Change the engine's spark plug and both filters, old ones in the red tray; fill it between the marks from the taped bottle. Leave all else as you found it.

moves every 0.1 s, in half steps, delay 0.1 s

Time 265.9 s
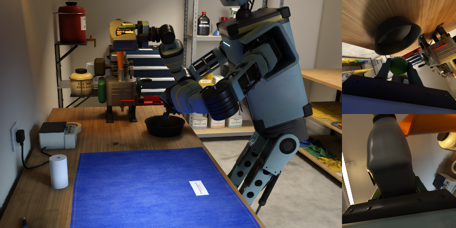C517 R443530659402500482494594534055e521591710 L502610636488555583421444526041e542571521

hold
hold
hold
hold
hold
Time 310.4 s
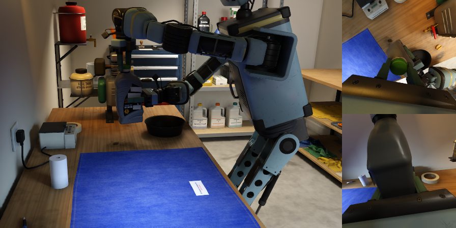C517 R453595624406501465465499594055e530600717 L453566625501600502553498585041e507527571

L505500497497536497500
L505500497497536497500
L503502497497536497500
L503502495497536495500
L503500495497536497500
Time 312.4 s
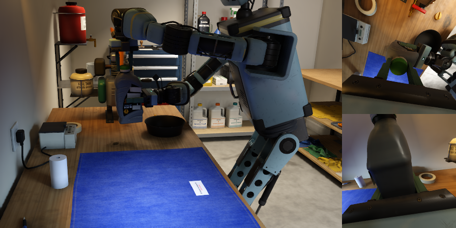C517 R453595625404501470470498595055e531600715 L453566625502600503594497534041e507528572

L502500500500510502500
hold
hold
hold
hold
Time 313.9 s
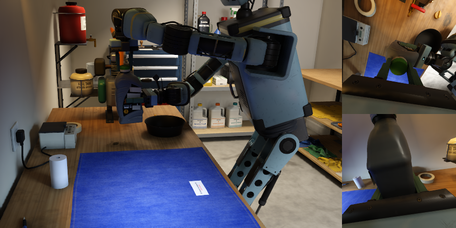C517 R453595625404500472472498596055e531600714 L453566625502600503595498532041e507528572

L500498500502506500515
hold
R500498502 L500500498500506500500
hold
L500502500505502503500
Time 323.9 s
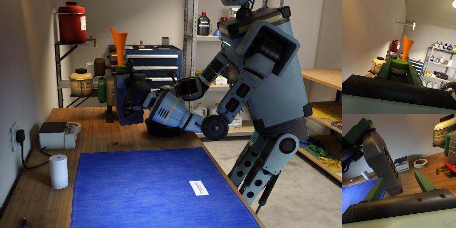C517 R474597639407519469473517595074e541606728 L452562620460473588591496540041e544607565

R508522562472516444500 L495484392478476487500
R510526562472520444500 L495486392480476487500
R512528562474524445500 L495486392478476489500
R512530562478526445500 L494486394478476489500
R512532562480530446500 L495486392478476487500
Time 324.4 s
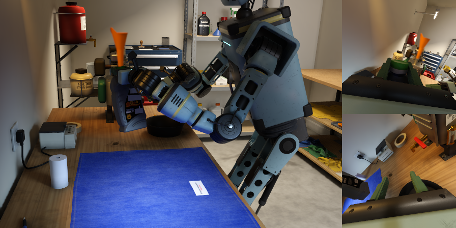C517 R476603656422557474506548587058e544606735 L451558590439496579579497561041e550600542

R512534560482534446500 L499492393478476487500
R512536562484536447500 L508506395483474486500
R514538563488538448500 L521524402488470483500
R516540563491542451500 L526534406490468481500
R516542563495542452500 L529532404490468483500
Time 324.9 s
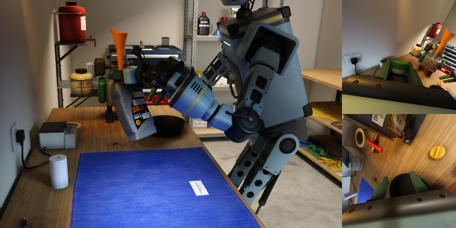C517 R480614674452586483557545569058e546606736 L453560562422517560561498580041e561591524

R513544565497544452500e492492506 L529534404490468483500
R513546565500546455500e483478529 L531534405492468484500
R515548567506548456500e478468542 L534534407493470484500
R516548563508546459500e478466540 L538534408493470484500
R511538550507536469500e485470529 L542530409493472486500
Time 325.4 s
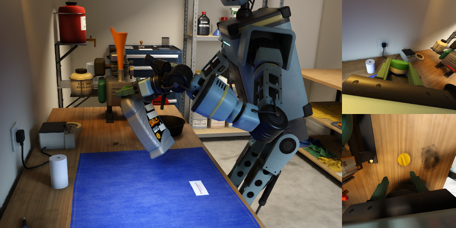C517 R484627691489599496593512535058e543603740 L462570536411532533534498594041e579586515

R508528535507526477500e489478520 L548530409495474486500
R504514517503514488500 L554530410496474489500
R503506505501504496500 L558530413496476489500
L561526416498478491500
L563526414500478492500e547520519
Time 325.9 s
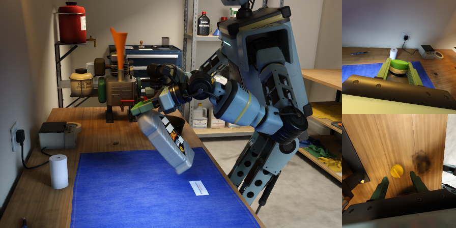C517 R485632697503600500598497519058e541598745 L476577511409541510511500599041e594587515

L565526415501478494500
L567526415501480494500
L569526416499480494500
L564528419500480492500
L550538430503482488500
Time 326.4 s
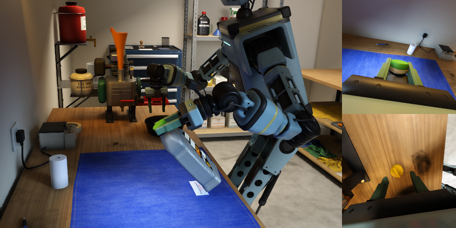C517 R485632697503600500598497519058e541598745 L494584488411544492491500600041e607592520

L530548443502486484500
L501564463504492476500
L476576478505496468500
L462584489506498465500
L458586494507500463500
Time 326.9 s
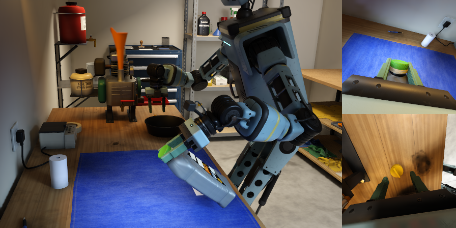C517 R485632697503600500598497519058e541598745 L495601476422560486482500598041e607589518

L462582495507500461500
L468578495507500461500
L474574496506500465500
L478570497506500466500
L482566498505500470500
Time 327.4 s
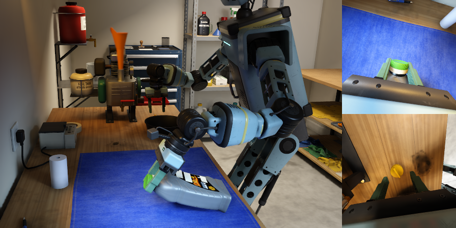C517 R485632697503600500598497519058e541598745 L486623475447584490482500598041e588580510

L486560499506500475500
L490550500505502481500
L492538500503500486500
L494528501502500492500
L496522501501500496500
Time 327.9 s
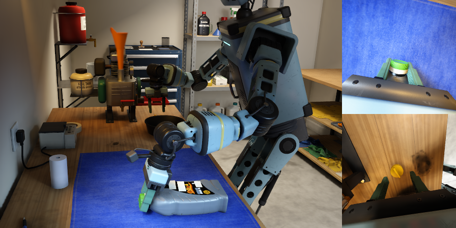C517 R485632697503600500598497519058e541598745 L483637474468595494482500598041e571580512

L496512501
L498504501501500502500
L498500500
hold
hold
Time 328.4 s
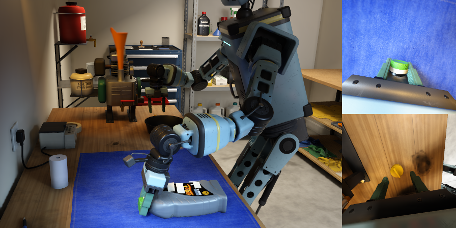C517 R485632697503600500598497519058e541598745 L483639474471595495482500598041e567580513

L498500500499500504521
hold
hold
hold
R500502500 L500498500
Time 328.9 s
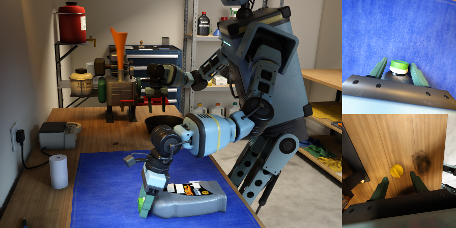C517 R485632697503600500598497519058e541598745 L483639474469595494482500598062e567580513

R498512501500500502500e501496506 L500484500
R496522501499502504500e501494513 L500470502
R493532503501502504500e503494513 L498454510500502500500
R493538503501502504500e506500508 L495446528502504500500
R496532501 L489448563505510503500
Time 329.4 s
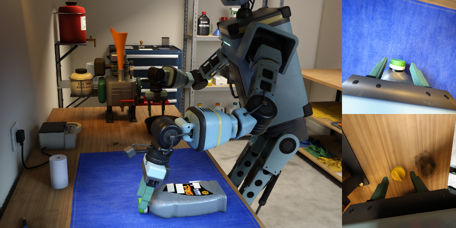C517 R484637697501600500598499518058e541598747 L482631476469595495483500599062e569579512

R500524500500500502460 L486458595507516506500
R502512500500500500460 L484462611507518506500
R500502500500500500460 L483462617507518506496
R500500500500500500460 L482462619509518506500
R500500500 L482462619509520506500
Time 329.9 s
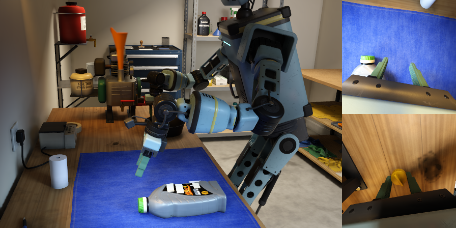C517 R484641697500600500598500518040e543598747 L479620503464593504498495600058e574578511

L480464619508520508500
L480462619508518508500
L483462617506518508500
L483460617506520510500
L483462617506518510500
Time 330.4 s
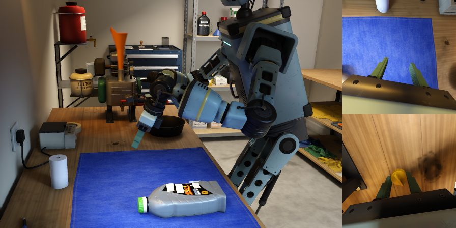C517 R484642698500600500598500518040e543598747 L474609535459590517516489598058e570582514

L483462617508518510500
L483460617508518510500
L483460617506518510500
L482460619506518510500
L483462617505518512500
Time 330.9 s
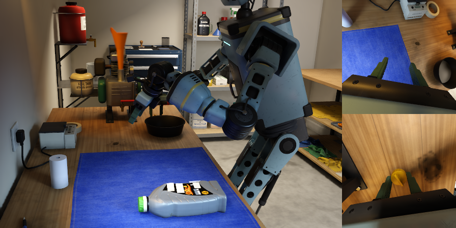C517 R484641698500600500598500518040e543598747 L469599568455584529534486593058e558587522

L483462615505518512500e443518556
L483460617505516512500
L483460617505516512500
L483460617505516514500
L483460615505516514500
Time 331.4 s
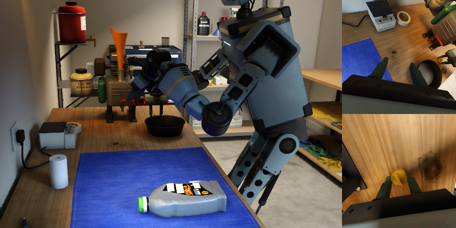C517 R484642698500600500598500518040e543598747 L464588600452578540550486586058e542591537

L485462616505516514500
L485462616505516514500
L484460618505516514500
L483460615505514514500
L483460615505514514500
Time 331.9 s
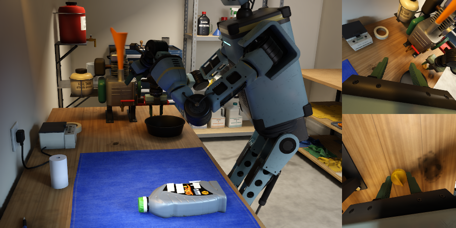C517 R484642698500600500598500518040e543598747 L460577632449569551563490577058e527589556

L485460616505516515500
L485460616505514515500
L483460615505514515500
L482464613505512515500
L473480598504508511500
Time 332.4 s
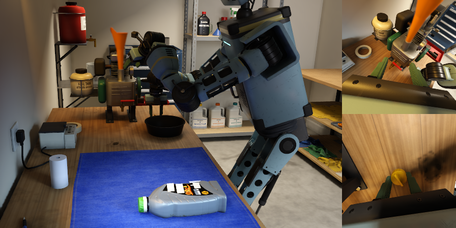C517 R484641698500600500598500518040e543598747 L455566664448560560574497567058e518582578

L464494582503506507500
L464504557
L471508534
L484506515
hold
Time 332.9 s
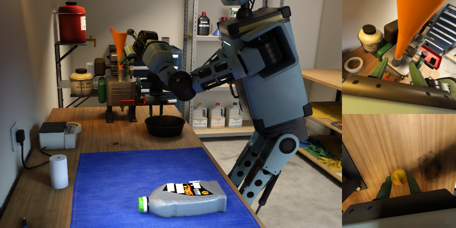C517 R484642698500600500598500518040e543598747 L447566681448557563577499564058e515575593

hold
hold
hold
L492500506
L484500515
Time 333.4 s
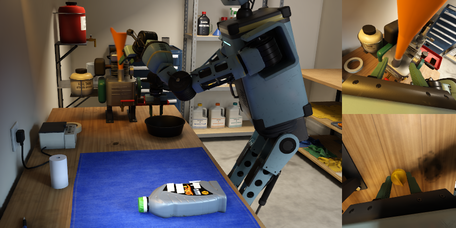C517 R484641698500600500598500518040e543598747 L447566681448557563577499564058e515575594

L478498524
L472498530
L472498530500500502500
L475498527
L480500522
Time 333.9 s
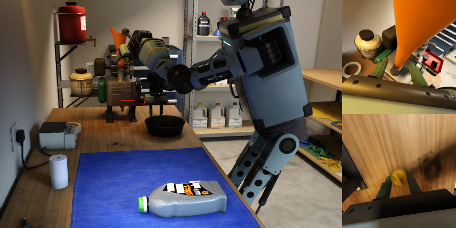C517 R484642698500600500598500518040e543598747 L440565688447557563577500564058e513569600

L486500515
L494500509
hold
hold
L500500500500500500496
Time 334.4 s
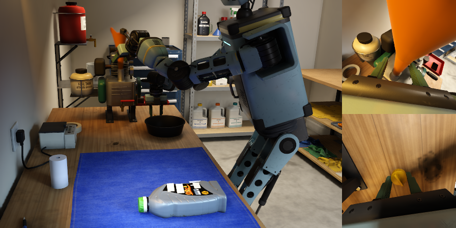C517 R484641698500600500598500518040e543598747 L438565691447557563577500564058e513566604

hold
hold
L500500500500500500496
hold
L500500500500500500496
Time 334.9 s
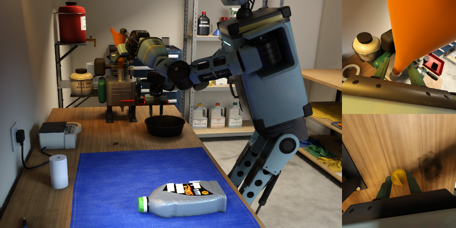C517 R484641698500600500598500518040e543598747 L438565691447557563577500564050e513566604

hold
L500500500500500500496
hold
L500500500500500500496
hold
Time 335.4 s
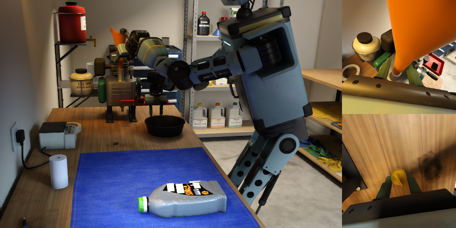C517 R484641698500600500598500518040e543598747 L438565691447557563577500564038e513566604

L500500500500500500496
hold
L500500500500500500496
hold
L499500498500500500496
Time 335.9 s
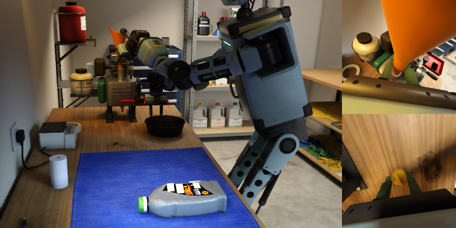C517 R484641698500600500598500518040e543598747 L438565692447557563577500564030e513566604

hold
hold
hold
L499494498498500500496
L499488498
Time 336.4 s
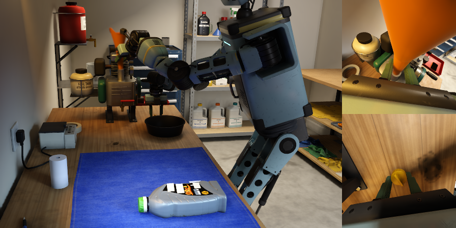C517 R484642698500600500598500518040e543598747 L438565691448557563577499564029e513566604

L498480500
L498474500
L500474500
hold
L500502500502500500506
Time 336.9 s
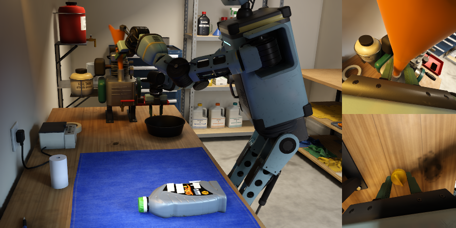C517 R484641697500600500598500518040e542598747 L438562691448558563577500564028e513563605

hold
L500500500500500500500
hold
hold
hold
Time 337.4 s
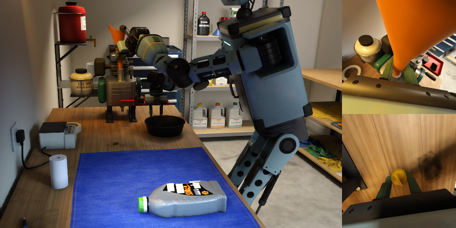C517 R484642698500600500598500518040e543598747 L438562691447557563577500564028e513564605

hold
hold
hold
hold
hold
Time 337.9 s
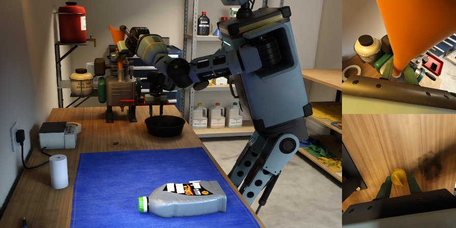C517 R484641698500600500598500518040e543598747 L438562691447557563577500564028e513564605

hold
hold
hold
hold
hold
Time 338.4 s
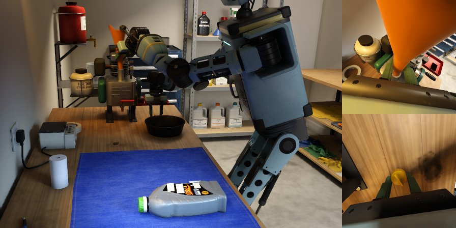C517 R484641698500600500598500518040e543598747 L438562691448557563577500564028e513564605

R500486500 L500484500
R500468500 L500464500
R502442500500494500500e478466524 L500442500
R506422501500488500500e464438541 L500434498
R509402504498478500500e457414550 L505438489501498496500
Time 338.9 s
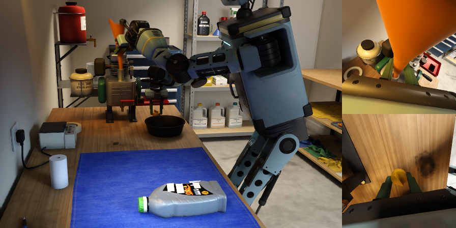C517 R484632697499600500598501521040e540595749 L438553691448557563577500564028e512560606

R511388505499470498500e455398551 L512458474502496490500
R508384502500464498500e455388543 L526498442505492481500
R502382500500460498500e458382531 L537536412507490471500
R492380498499456498500e462378522 L542554399506488465500
R484382496499454498500e469378511 L545556398506488465500
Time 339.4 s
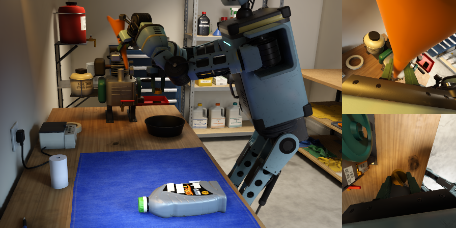C517 R486602698499600500586500551040e529567761 L444551677454563562571484569028e510561598

R472386497498450500500e472390497 L546556400504486464500
R460390495498446500500e473400483 L548554400504486466500
R445402491499442498500e470410468 L547556398502486466500
R427412489500438500500e471414456 L545554398502484466500
R409434485500436502500e465440440 L545556398502484464500
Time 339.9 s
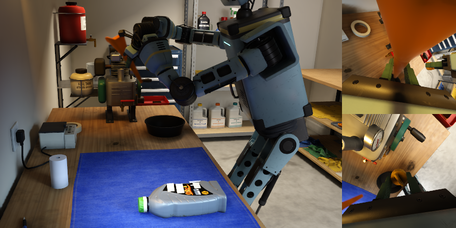C517 R475573696501600500550500587040e520538758 L457565649467573560552462576028e515577580

R399452484500438502500e462462427 L547554398500484465500e532530417
R399478484500444500500e461480421 L543554403498484467500e530514398
R397490482500450502500e463486413 L542548407499484469500e535502397
R413506486500460502500e470494417 L542550407499484469500e542502401
R431510490500470502500 L546552402497482469500e548502409
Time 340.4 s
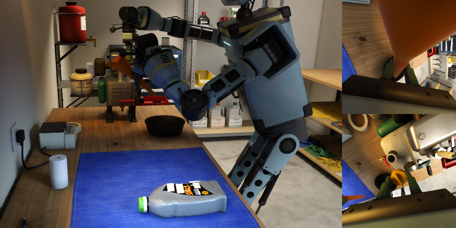C517 R449563692501600499500501600040e510527738 L469579623481581556526449582028e524584557

R458510494501484502500 L546552400495480468500e553496408
R484508498501494502500 L546552400495480468500e557496417
L547552398493480468500e561486418
L547552398493482470500e562480422
L545550398493480470500
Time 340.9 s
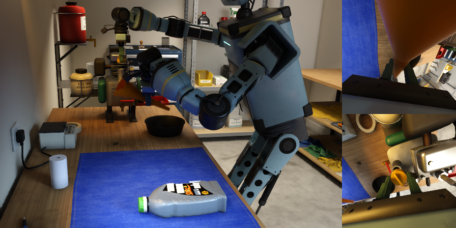C517 R441565691500600500489500599040e507527728 L481594595496587550494450586028e539583533

L547552398491478469500
L547552398488480471500
L545552398488480472500
L547550398488480472500
L547550398486478472500
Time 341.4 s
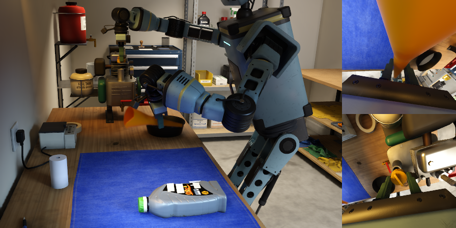C517 R441565691500600500489500599040e507527728 L494608567512590543465464586028e556579518

L545550398486478472500
L545550398486480474500
L547550398483480475500
L547552398481480475500
L540552411483482477500
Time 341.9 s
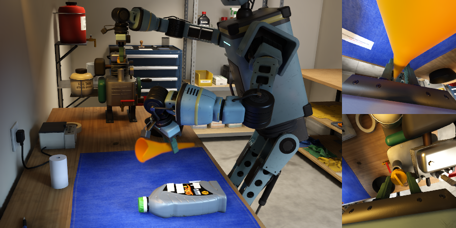C517 R441565691500600500489500599040e507527728 L507622539527590534441487580028e568573509

L531552431488486483500
R500500500 L518556459492492490500
L508558485
L502548499498500500500
L500534500
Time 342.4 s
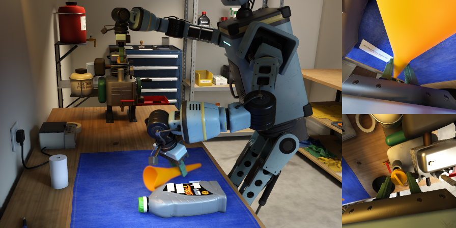C517 R441565691500600500489500599040e507527728 L513637526534589530434500575028e570574509

L498518501
L500506502
hold
hold
hold
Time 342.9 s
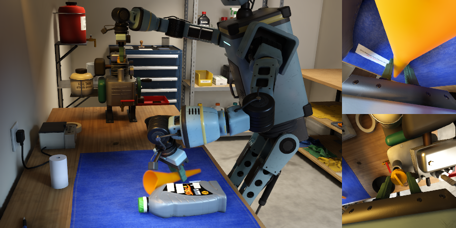C517 R441565691500600500489500599040e507527728 L512640526534589530433500575028e570576510

R499512498 L500500500500500500524
R497524495
R497530493
R497528493
R497524495
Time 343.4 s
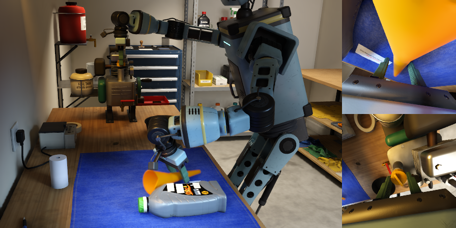C517 R441570690500600500489500599040e507529727 L512640526534589530433500575052e570576510

R499520496
R500516498
R500514500 L500496500
R500514502 L500478500
R500512500 L500456500
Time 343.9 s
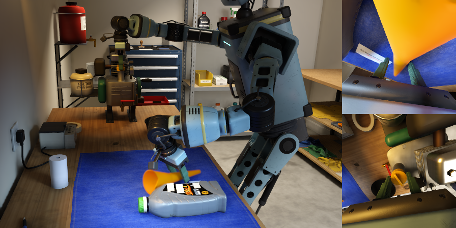C517 R441575689500600500489500599040e507532727 L512639526534589530434500575052e570576510

L503444503
R500508498 L508442510
L516436518
L523430524
L526426529
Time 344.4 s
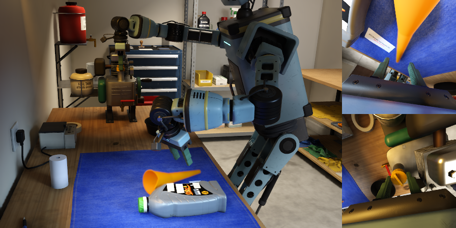C517 R441575689500600500489500599040e507533728 L515623529534590529434500575052e573569507

L526430529
L519442523
L515458516
L506478508
L501494502
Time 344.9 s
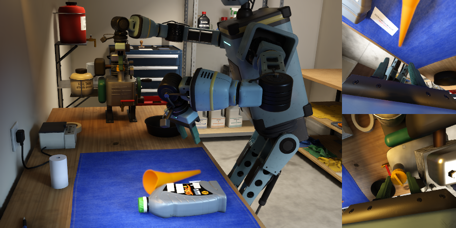C517 R441575689500600500489500599040e507533728 L521608535534590529434500575052e578558502

hold
hold
hold
R500510498499508498500
R500510498500544500500
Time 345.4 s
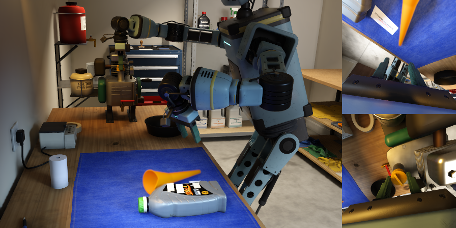C517 R441575689500600500490500599040e507533728 L521607535534589530434500575052e578557502

R500510498500584500500
R500510498500604500500e500502502
R500510500500608500500e501500502
R500510500500606500500e501504502
R500510500500608500500e501504504
